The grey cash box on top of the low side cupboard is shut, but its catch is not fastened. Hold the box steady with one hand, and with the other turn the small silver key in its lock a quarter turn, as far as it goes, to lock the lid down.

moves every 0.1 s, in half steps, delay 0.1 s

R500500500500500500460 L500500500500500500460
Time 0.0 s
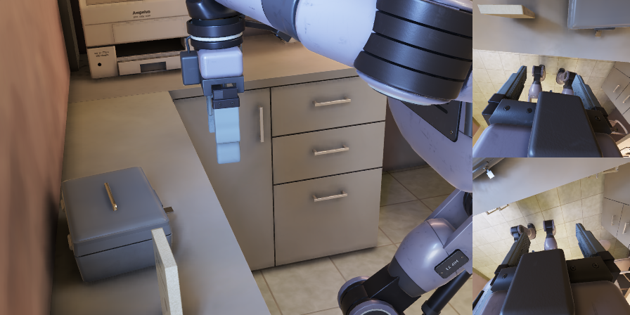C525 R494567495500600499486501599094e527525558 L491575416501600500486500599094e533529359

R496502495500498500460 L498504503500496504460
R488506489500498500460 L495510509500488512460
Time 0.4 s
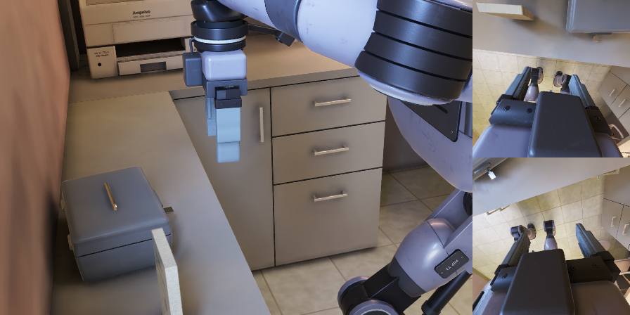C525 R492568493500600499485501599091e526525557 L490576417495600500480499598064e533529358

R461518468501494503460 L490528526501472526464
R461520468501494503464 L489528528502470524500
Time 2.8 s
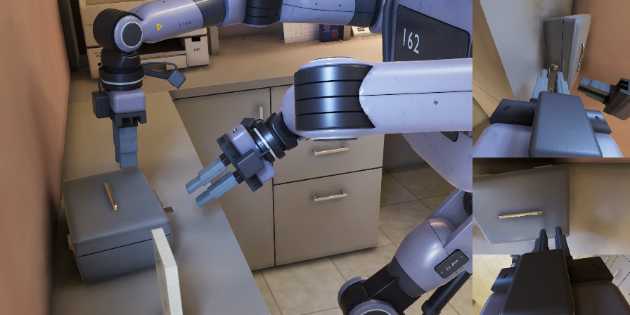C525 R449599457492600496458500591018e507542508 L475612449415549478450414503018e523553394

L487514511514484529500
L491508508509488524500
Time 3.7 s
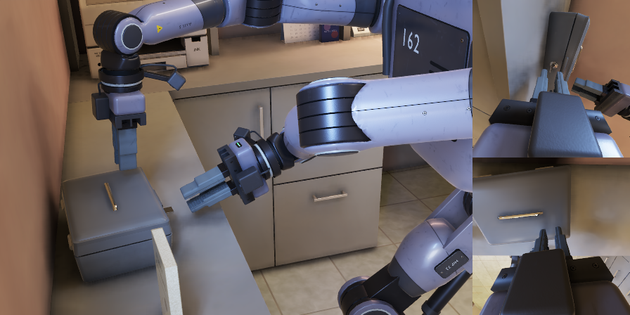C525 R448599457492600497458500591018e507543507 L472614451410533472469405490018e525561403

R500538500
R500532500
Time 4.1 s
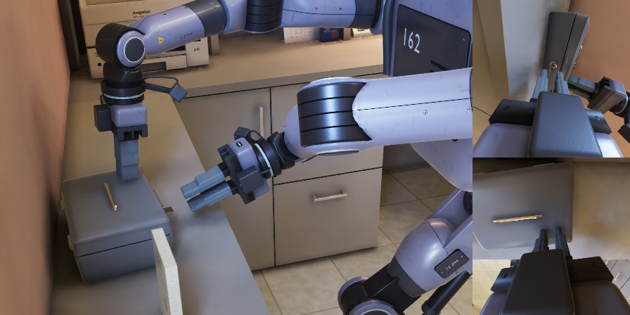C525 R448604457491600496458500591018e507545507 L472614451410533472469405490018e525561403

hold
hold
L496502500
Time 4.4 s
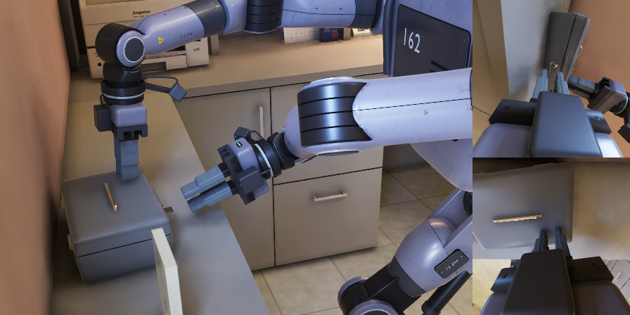C525 R448604457492600496458500591018e506545507 L472614451410533472469405490018e525561403

R500522500 L482510494
L469518489
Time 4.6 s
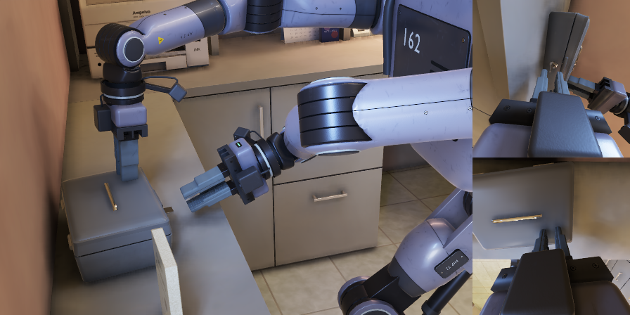C525 R448604457492600496458500591018e507545507 L472614451410533472469405490018e525561403

R500520500 L464518486
L468510488500500500496
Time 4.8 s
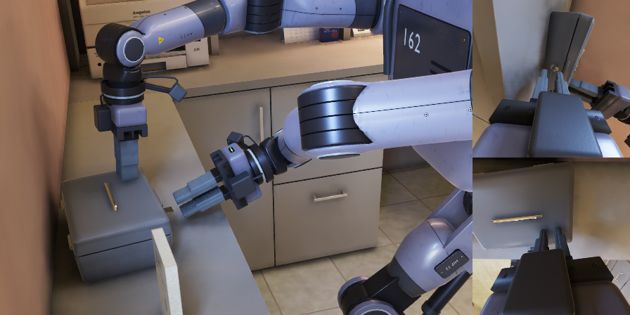C525 R448604457492600496458500591018e507545507 L468616450410533472469405490018e525562403

R500518500 L477504492
L484502495
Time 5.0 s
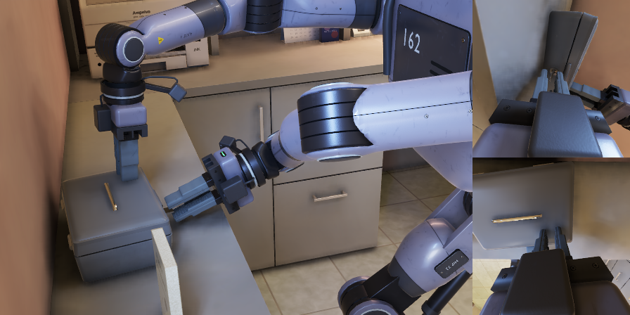C525 R448604457492600496458500591018e507545507 L465617448410532472469405490018e525563403

hold
hold
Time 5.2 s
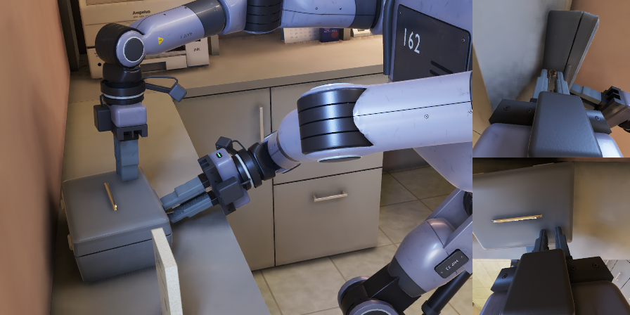C525 R448604457492600496458500591018e507545507 L464617448410532472469405490015e525563402

L498500499500500500496
L498500499498500499500
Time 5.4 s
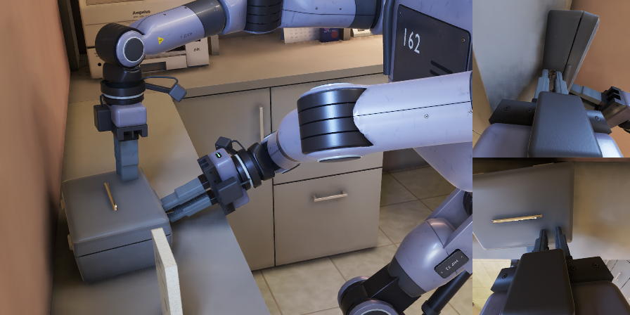C525 R448604457492600496458500591018e507545507 L464617448410532472469405490014e525563402

L498502499492502498497
L500502500482506494500
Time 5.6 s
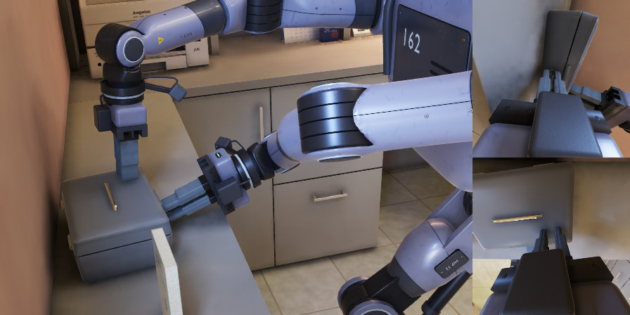C525 R448604457492600496458500591018e507545507 L464617448410533472468405491006e525563402

L497500501460516486500
L497500501434524478500
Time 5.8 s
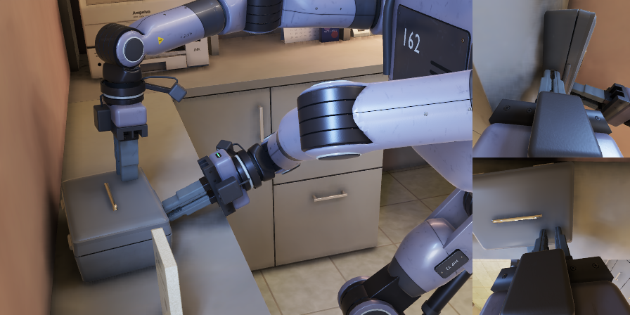C525 R448604457492600496458500591018e507545507 L464617448410532472468405497006e525562403

L498500499415530474497
L498500499404534470500e501478514
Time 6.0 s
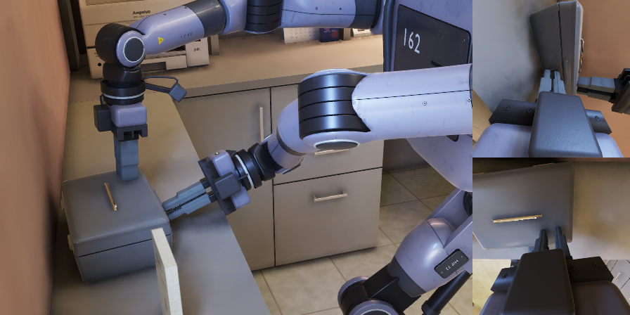C525 R448604457492600496458500591018e507545507 L464617448409532472460413529005e525559405

L497500498399534467500e501490503
L495498497401534468500e499496502
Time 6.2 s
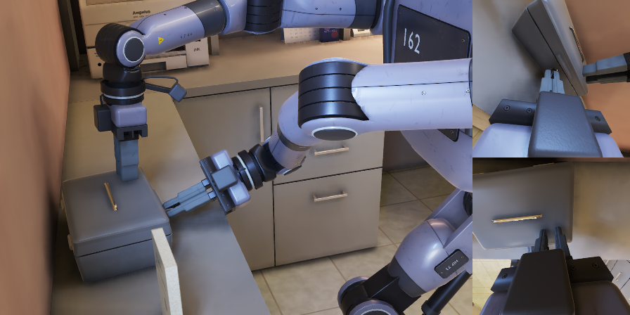C525 R448604457492600496458500591018e507545507 L464617448409532473458434563004e525557406

L495498497409530470500e500494500
L495498497420526475500e499502497
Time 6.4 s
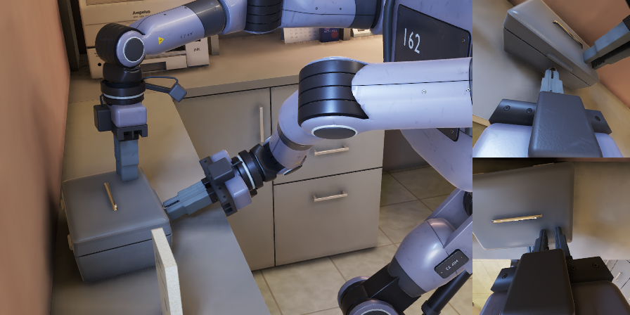C525 R448604457492600496458500591018e507545507 L464617448409532473462465586002e525556407

L494498499442518480500
L494498499463512488500
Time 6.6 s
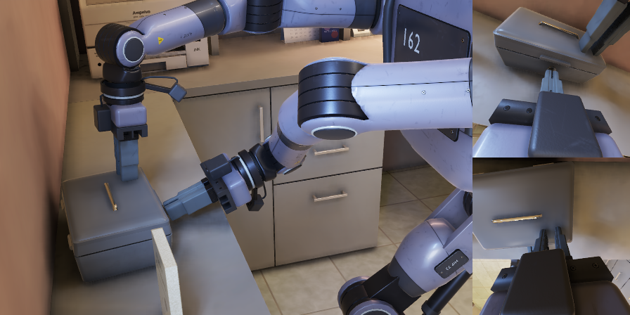C525 R448604457492600496458500591018e507545507 L464618448410532472468492595002e525557406

L494498499482508494500
L494498499492504498500
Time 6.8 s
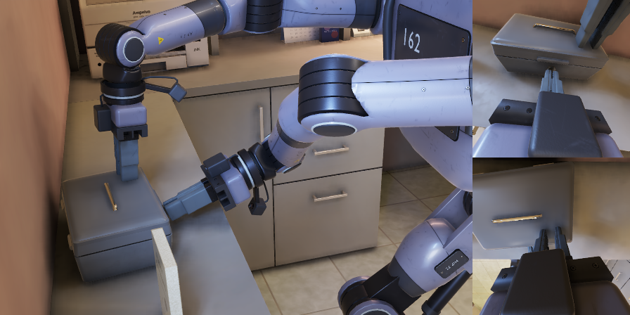C525 R448604457492600496458500591018e507545507 L464618448410533472471503596003e525556407

L494498499496502500506
hold
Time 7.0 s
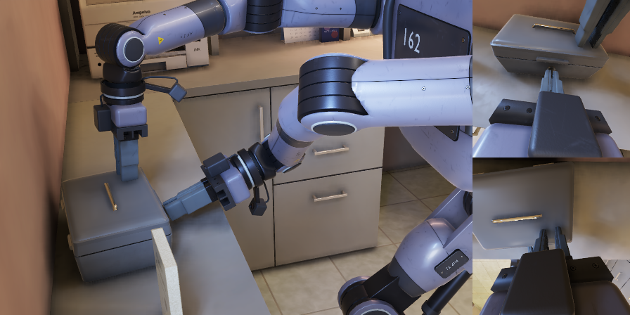C525 R448604457492600496458500591018e507545507 L464618448410533471471504596003e525556407

hold
hold
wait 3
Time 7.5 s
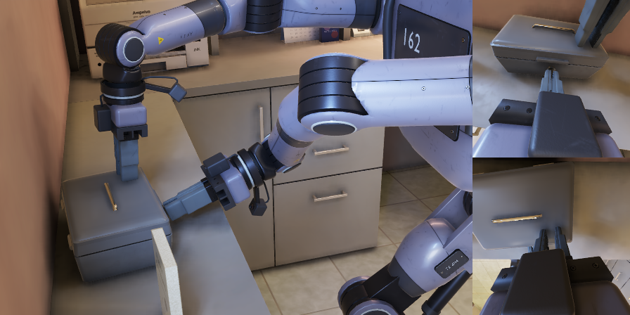C525 R448604457492600496458500591018e507545507 L464618448410533472471504596003e525556407

L494498499497502501515
hold
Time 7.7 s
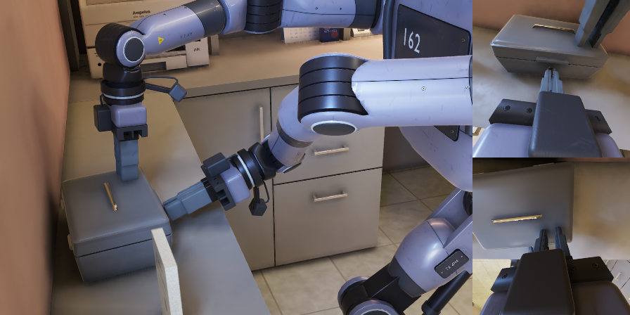C525 R448604457492600496458500591018e507545507 L464617448410533472471504596017e525556407

hold
hold
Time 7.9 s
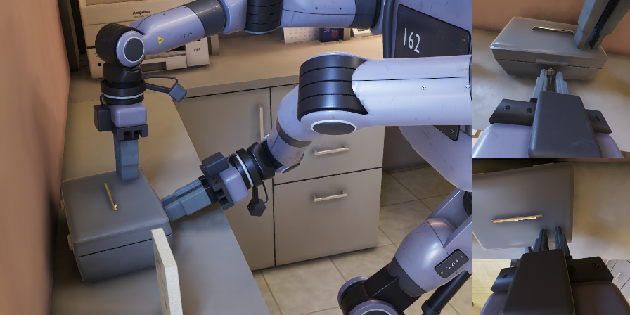C525 R448604457492600496458500591018e507545507 L464617448410532472472505596018e525555407

R500510500 L510502503500500500540e499508497
R500496500 L529502510500500500540e500516493
